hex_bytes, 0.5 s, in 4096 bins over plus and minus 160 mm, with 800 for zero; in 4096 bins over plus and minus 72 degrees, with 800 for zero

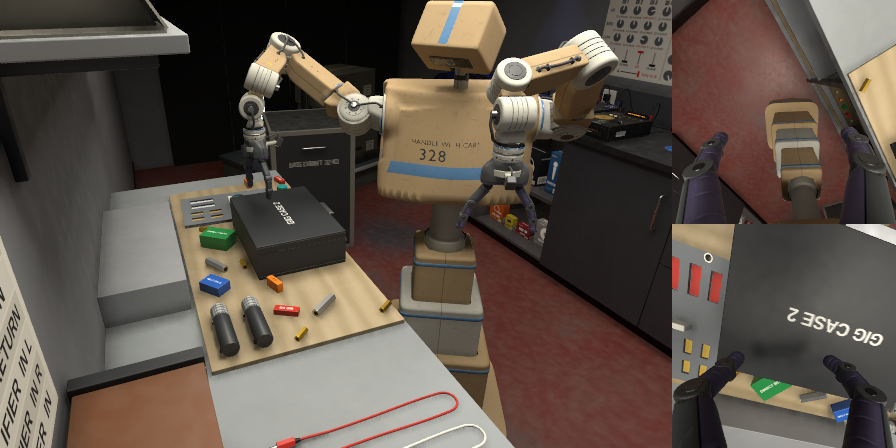R -224 520 1280, 0 100 0, 59 0 -81, 92, tips 0 -54 146, 0 54 147. L 339 457 913, 0 100 0, -99 0 14, 126, tips 0 75 146, 0 -74 147. Base. Camera 686, 0 45 90, 100 1 0

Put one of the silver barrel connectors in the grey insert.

7188668267FA80B7E35EC80086A8008007857FF7FC7F68007FD7FF8000008008008008008008007F57ED802
